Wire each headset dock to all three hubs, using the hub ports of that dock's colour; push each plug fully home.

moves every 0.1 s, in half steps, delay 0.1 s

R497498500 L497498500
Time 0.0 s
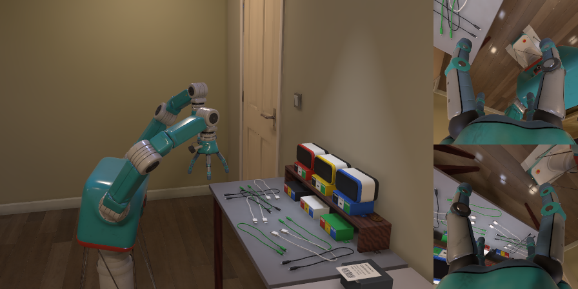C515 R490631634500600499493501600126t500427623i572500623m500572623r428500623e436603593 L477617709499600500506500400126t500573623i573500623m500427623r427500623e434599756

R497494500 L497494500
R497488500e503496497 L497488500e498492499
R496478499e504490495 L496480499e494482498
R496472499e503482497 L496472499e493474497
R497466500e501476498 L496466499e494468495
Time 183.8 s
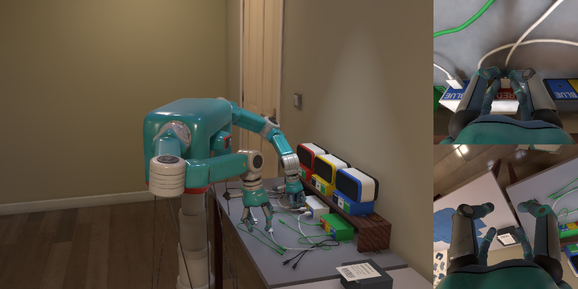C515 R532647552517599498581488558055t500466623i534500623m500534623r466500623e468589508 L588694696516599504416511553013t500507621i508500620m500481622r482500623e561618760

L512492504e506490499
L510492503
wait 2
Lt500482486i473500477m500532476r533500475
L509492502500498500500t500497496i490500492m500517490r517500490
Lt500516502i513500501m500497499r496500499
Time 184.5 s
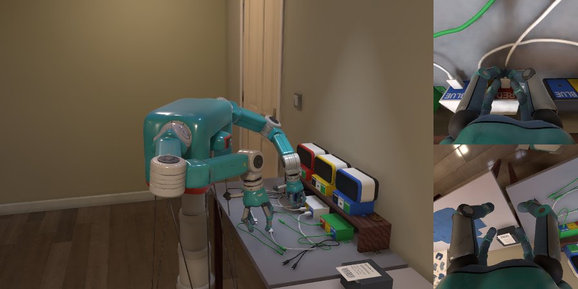C515 R533647552517599498581488558055t500466623i534500623m500534623r466500623e468589508 L588694696515599504416511553013t500507620i508500620m500481623r482500623e562617760

L506492502t500523503i522500503m500488501r488500501
Lt500524503i525500504m500486501r486500501
L506494502t500513501i516500502m500485501r487500500
Lt500503500i506500500m500485501r489500500
L507494501m500485501
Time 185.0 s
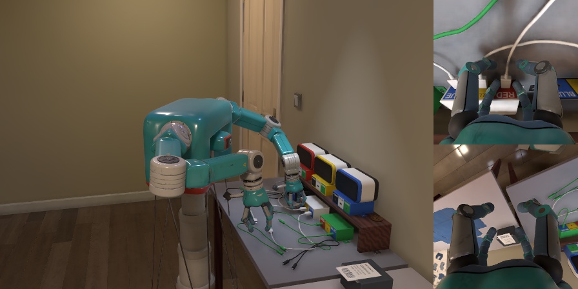C515 R533647552517599498581488558055t500466623i534500623m500534623r466500623e468589508 L587693696515599504416511553043t500532623i531500623m500476622r469500623e562617760

L507492501m500484501r501500500
L506490499m500484501r504500500
L503480500m500485501
L501470498m500486501
L493456497
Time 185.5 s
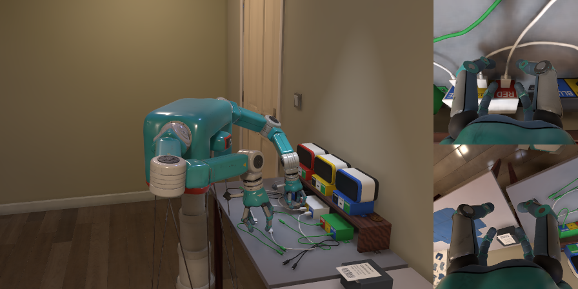C515 R533647552516599498581488558055t500466623i534500623m500534623r466500623e468589508 L586691695515599504416511553050t500531623i531500623m500468622r469500623e562616760

L481448492m500491501
L462460467499508502500m500504500
L453478441500520503500m500509500
L457490416502530504500m500510500
L467494404502536504500
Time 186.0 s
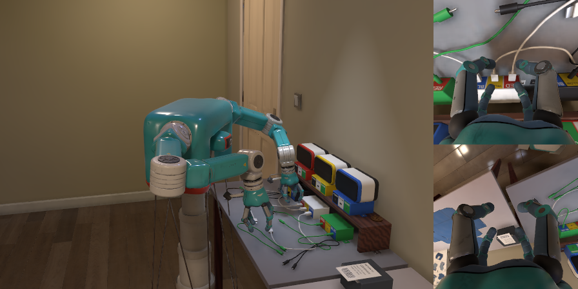C515 R533647552516599498581488558055t500466623i534500623m500534623r466500623e468589508 L579682686515599503421510561053t500531623i531500623m500464623r469500623e566616753

L473496400502540504500
L474498399500542503500e526508408
L476498400500546503500
L476498400500548503500
L474498399500548503500
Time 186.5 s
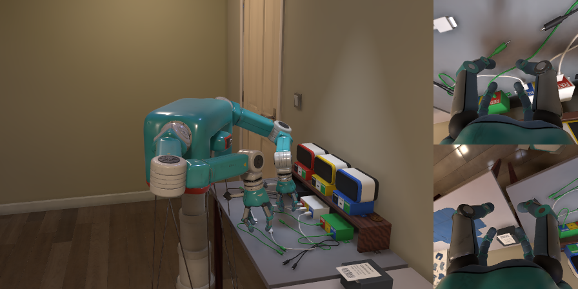C515 R533647552516599498581488558055t500466623i534500623m500534623r466500623e468589508 L572682658511599499451507587049t500531623i531500623m500469623r469500623e572619728

L474496399499548502500
L474496399499548502500
L476498400499546502500
L476498400499542502500
L474498402498540499500
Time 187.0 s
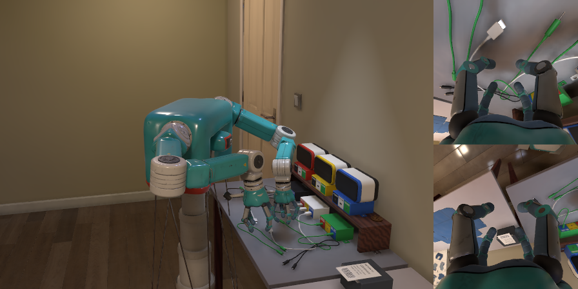C515 R533647552516599498581488558055t500466623i534500623m500534623r466500623e468589508 L565682631508600494493507600049t500531623i531500623m500469623r469500623e571618702

L475500407498534499500
L479504418497526500500
L486516445498518499500
L493526471498510499500
L496518489
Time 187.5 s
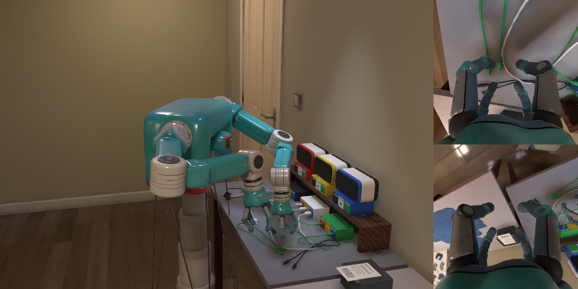C515 R533647552516599498581488558055t500466623i534500623m500534623r466500623e468589508 L560685610506599491518507598049t500531623i531500623m500469623r469500623e564619685

hold
L499498502
hold
L501498498500502500500t500496500i497500500m500505500r504500500
L505502484500504500500t500488500i489500500m500512500r511500500
L511506468500506500500i489500500r511500500
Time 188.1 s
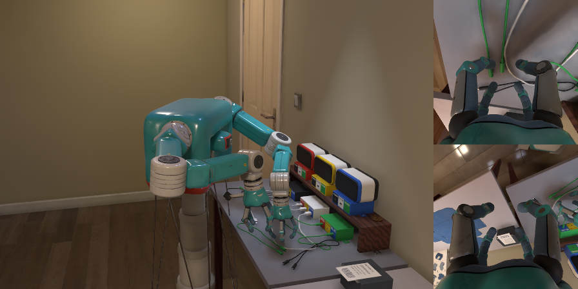C515 R533647552516599498581488558055t500466623i534500623m500534623r466500623e468589508 L560687609506599491520508598044t500529623i530500623m500471623r471500623e562619683

L514510460500506500500t500496499i494500499m500507498r506500499
L516510461500506500500t500487494i481500492m500520491r519500492
L514516470500506500500t500497499i496500499m500505499r504500499
L508524481t500489495i485500493m500515493r515500493
L502528491t500505503i506500504m500492504r493500504e484500482
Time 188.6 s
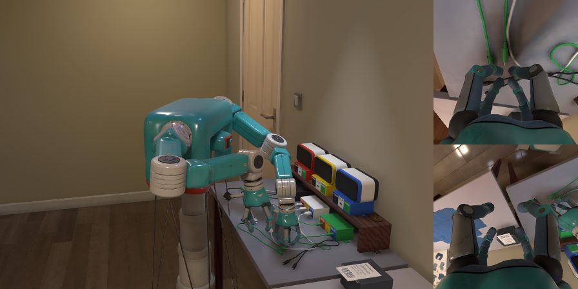C515 R533647552516599498581488558055t500466623i534500623m500534623r466500623e468589508 L564692599505599491525508596013t500515620i514500620m500488620r487500620e555620673

L501516498500500497500
hold
hold
L474510538t500497501i497500501m500503501r503500501
L453520570499500502500t500495500i495500500r505500500
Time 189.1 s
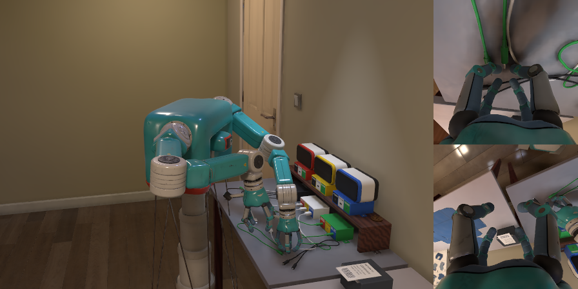C515 R533647552516599498581488558055t500466623i534500623m500534623r466500623e468589508 L563695599506599491525508596024t500519623i518500623m500481623r481500623e556620675

L466514558t500495500m500505500r506500500
L484506523t500502501i499500499m500506499r506500499
Lm500501500r506500500
Lr506500500
L496504505t500497499i491500496m500510495r508500495
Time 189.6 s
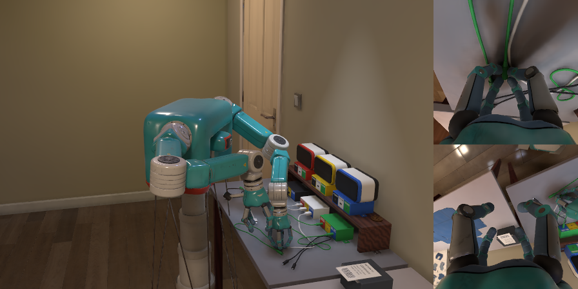C515 R533647552516599498581488558055t500466623i534500623m500534623r466500623e468589508 L558697608506599490526508596014t500512621i516500623m500485624r488500624e560622683

Lt500487493i476500486m500525484r522500484
L497502500t500479486i465500474m500536472r532500471
L497502500t500478485i465500472m500536471r532500472
Lt500481486i467500474m500533473r529500475
Lt500480486m500533472r529500474
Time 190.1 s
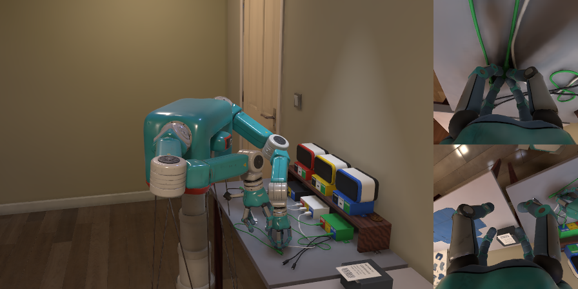C515 R533647552516599498581488558055t500466623i534500623m500534623r466500623e468589508 L558697608505599490525508596007t500509620i513500622m500488622r492500621e560622683

Lt500480485i466500473m500534471r530500473
L499496502t500479485i465500472m500535470r531500472
L499488502
L500472500
L501462498
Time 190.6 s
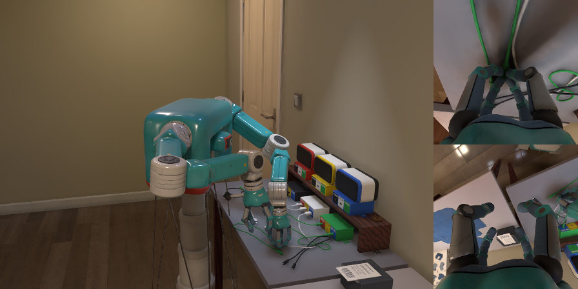C515 R533647552516599498581488558055t500466623i534500623m500534623r466500623e468589508 L558695609505599490525508596007t500509620i513500622m500489622r493500621e561621683

L498472499
L498488499
hold
hold
L504474508500492500500
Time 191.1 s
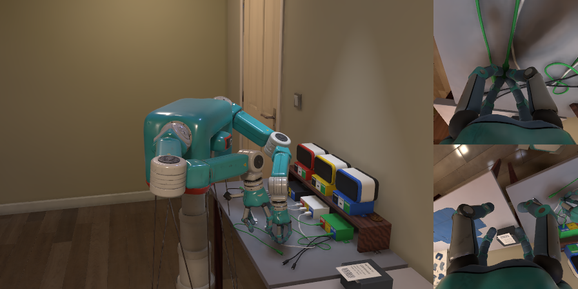C515 R533647552516599498581488558055t500466623i534500623m500534623r466500623e468589508 L558691608505599490525508596007t500509620i513500622m500489622r493500621e562619683

L509450520501480498500
L524452543503464500500
L535468562503450500500e532486552
L538480567501442498500e529492557
L538484564501440496500
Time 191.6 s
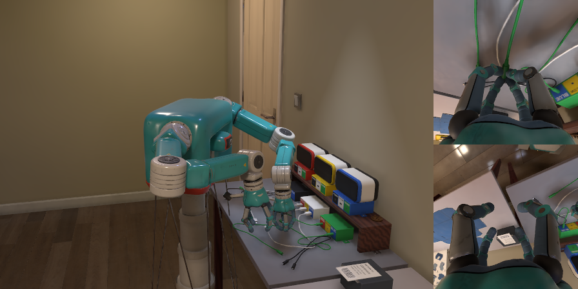C515 R533647552516599498581488558055t500466623i534500623m500534623r466500623e468589508 L565682621509599494489507599007t500509620i513500622m500489622r493500621e570615694

L536488560501440496500
L537490556499442494500
L544492551498442496500
L554496541498440493500
L566508520498440493500
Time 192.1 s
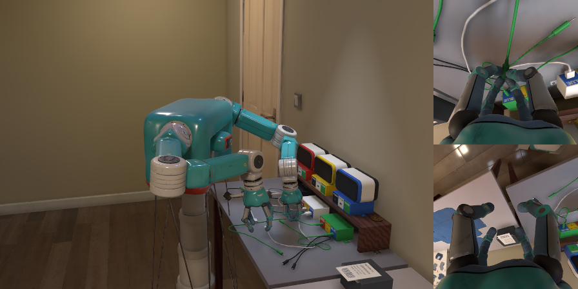C515 R533647552516599498581488558055t500466623i534500623m500534623r466500623e468589508 L577680635515599500439509578007t500509620i513500622m500489622r493500621e573617706

L574520498498444493500
L570536490498456493500
L559548494497470495500
L544548500498486496500
L527538504
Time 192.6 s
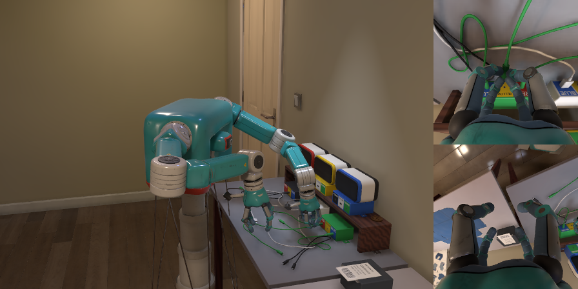C515 R533647552516599498581488558055t500466623i534500623m500534623r466500623e468589508 L595691635518598505415513552007t500509620i513500622m500489622r493500621e569621701

L513522503
hold
hold
hold
L503504503496500515500
L506510502493500528500
